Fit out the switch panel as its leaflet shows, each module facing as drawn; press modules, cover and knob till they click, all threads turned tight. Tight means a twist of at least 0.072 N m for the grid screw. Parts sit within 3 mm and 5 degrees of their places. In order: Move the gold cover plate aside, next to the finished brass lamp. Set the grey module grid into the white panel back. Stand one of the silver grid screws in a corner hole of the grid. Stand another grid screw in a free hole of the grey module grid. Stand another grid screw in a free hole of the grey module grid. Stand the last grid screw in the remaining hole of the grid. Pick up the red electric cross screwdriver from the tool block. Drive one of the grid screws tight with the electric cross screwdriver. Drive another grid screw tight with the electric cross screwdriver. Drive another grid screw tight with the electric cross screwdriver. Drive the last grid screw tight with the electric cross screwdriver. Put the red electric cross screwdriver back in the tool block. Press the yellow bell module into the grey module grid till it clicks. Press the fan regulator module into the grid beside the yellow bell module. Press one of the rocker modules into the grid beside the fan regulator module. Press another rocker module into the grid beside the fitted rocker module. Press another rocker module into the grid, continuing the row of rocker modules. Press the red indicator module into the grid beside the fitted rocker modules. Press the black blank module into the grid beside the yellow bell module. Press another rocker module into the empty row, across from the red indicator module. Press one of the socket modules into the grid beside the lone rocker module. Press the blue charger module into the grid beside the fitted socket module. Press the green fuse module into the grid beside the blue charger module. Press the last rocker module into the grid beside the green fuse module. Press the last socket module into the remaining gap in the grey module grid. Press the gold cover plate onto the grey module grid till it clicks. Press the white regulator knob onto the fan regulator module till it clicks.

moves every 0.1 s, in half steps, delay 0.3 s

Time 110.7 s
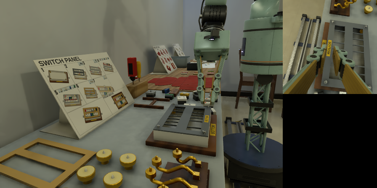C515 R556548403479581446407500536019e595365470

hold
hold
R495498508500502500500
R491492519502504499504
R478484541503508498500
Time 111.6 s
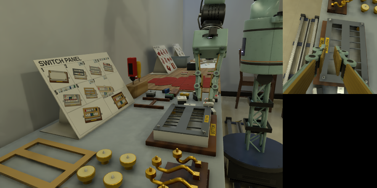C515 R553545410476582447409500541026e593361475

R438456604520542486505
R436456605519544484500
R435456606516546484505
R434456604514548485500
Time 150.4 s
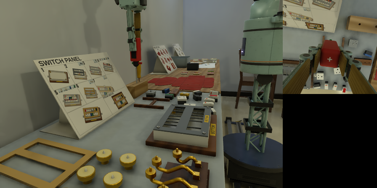C515 R493504486500600498542502591041e575342522

R481514609
R486528583
R491532547
R497528518
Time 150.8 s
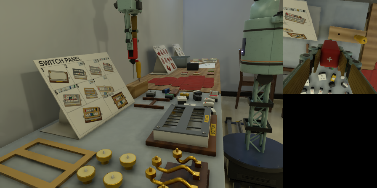C515 R489504510500600499542501591041e573340534

R499518503
R499510498
hold
hold
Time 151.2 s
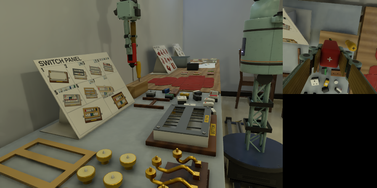C515 R487511519500600500542500591041e568343540

hold
R502504499
R502510499
R500512500
R500512500
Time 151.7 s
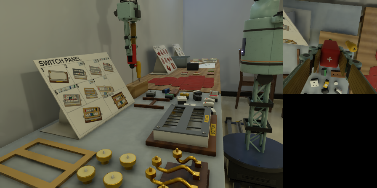C515 R487512519500600500542500591041e568344540

R500512500
R500514500
R500514500
R500516500
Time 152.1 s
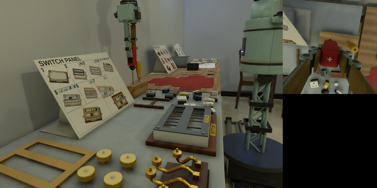C515 R487514519500600500542500591041e567346539

R500524500
R500536500
R500544500
R500544500
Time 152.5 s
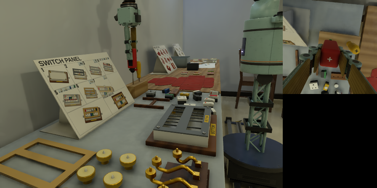C515 R487519519500600500542500591041e565349539

R500530500
R502518499
hold
hold
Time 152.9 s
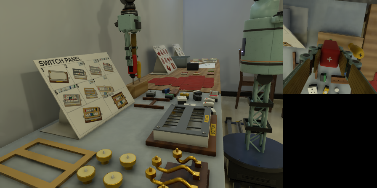C515 R487527519500600500542500591041e563354538

R500496500
hold
R500500500500500500519
hold
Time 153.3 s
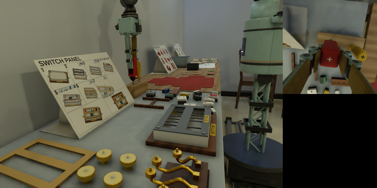C515 R487529519500600500542500591041e562355538

hold
hold
hold
R500492500
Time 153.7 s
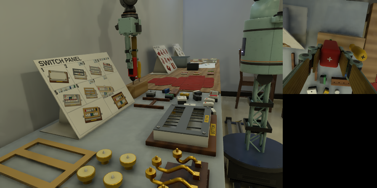C515 R487530519500600500542500591050e562355538

R500480500
R500456500
R503436501
R516418495499498498500
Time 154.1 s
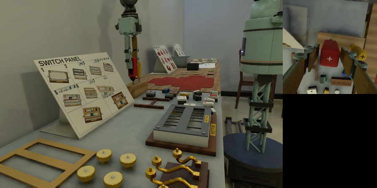C515 R487529519500600500542500591060e562355538

R534418487499492498500
R564466474501476497500
R587524463502460499500
R597562457502448499500
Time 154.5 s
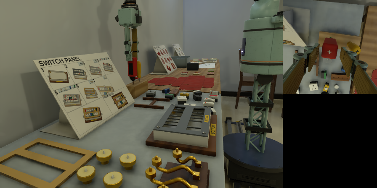C515 R489514518499600500541501591060e570342539

R598564458501442497500
R598562461501442497500
R598564461501442497497
R598564461501442497500
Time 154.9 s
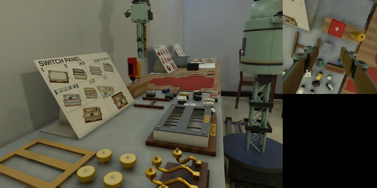C515 R505517511499600500516500599060e574338533

R598562461498442497500
R596566462498442497500
R593566461501442497500
R592568462501444497500
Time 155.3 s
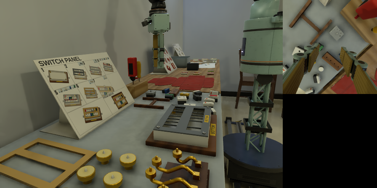C515 R525530503498600501472499596060e576341523

R585572466499450498500
R560570476499466498500
R538562485499482498500
R517544493
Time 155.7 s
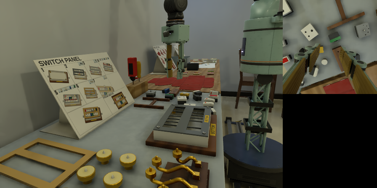C515 R546545495499600501434499576057e577347510

R506528499499498498500
R500516500
R500512500
hold
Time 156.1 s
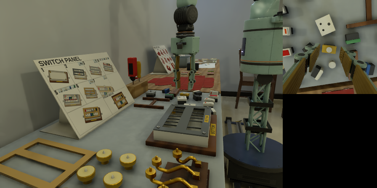C515 R555558491499600500422499563057e576357502

hold
hold
hold
R501510502
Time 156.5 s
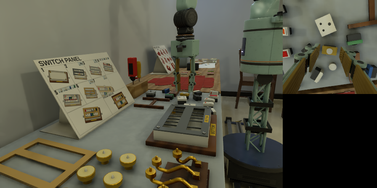C515 R555561491500600500422500563057e574360502

R501520502
R500524500
R500518500500500500478
R502512499
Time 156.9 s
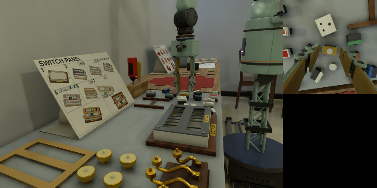C515 R555562491500600500422500563057e574362501

hold
hold
hold
hold
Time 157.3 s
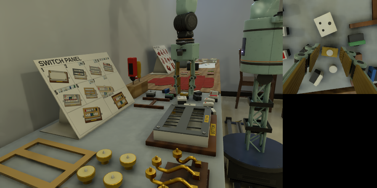C515 R555565491500600500422500563057e573364501

R500498500
R500490500
R498478497
R495458484
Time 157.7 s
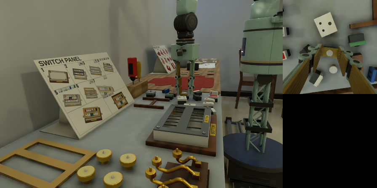C515 R555565491500600500422500563044e573364501

R490444464500498500500
R480446431502492499500
R469458400502488499500
R463468382501484497500
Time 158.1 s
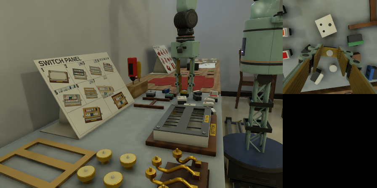C515 R555561490499600500422500563043e575360501

R464472380498484501500
R464476380497484502500
R465478377495486503500
R465478377496486500500
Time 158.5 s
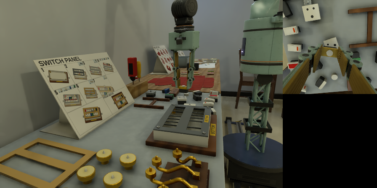C515 R549551471501600502417500556043e583355493

R464480380497484502500
R464484380497484502500
R464490384495486503500
R472512405495490503500
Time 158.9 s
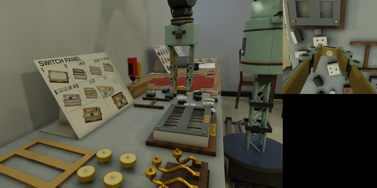C515 R542545445501600502412500547043e588360482

R478534432495494503500
R489540465
R497532490
R498518501
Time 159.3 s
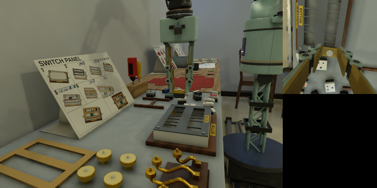C515 R535543421501600503407500538043e591370472

R500512504
R499506503
hold
hold
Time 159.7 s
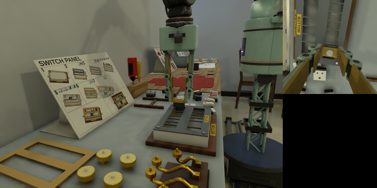C515 R534550417500600501407500537043e590376469

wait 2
R501512502
R501524502
R498530501
R498528501
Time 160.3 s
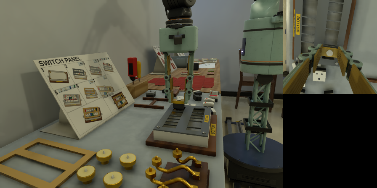C515 R534551417500600500407500537043e590377469

R500524500
R500520500
R501518502
R501524502
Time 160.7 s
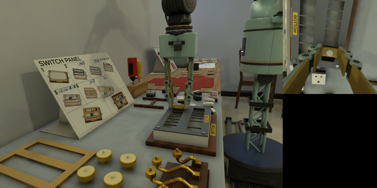C515 R534556417500600501407500537044e589381469

R501530502
R502534503
hold
hold
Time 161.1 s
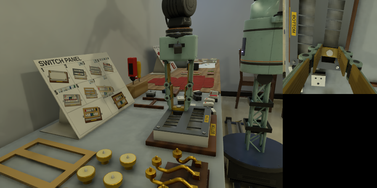C515 R534557417500600501407500537044e589383468

R501518502498500501508
R501504502500500500510
R500500500
R500498500498500501500
R500496500
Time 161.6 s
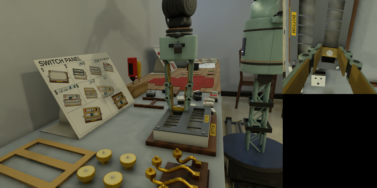C515 R534557417500600500407500537044e589382468

hold
R500490500
R499478503
R495460519
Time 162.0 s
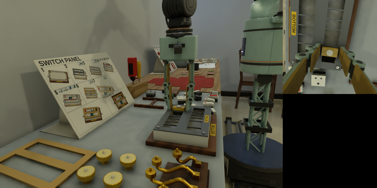C515 R534557417500600500407500537054e589382468

R490450543
R481460578
R473480609502502499500
R469498625501504497500
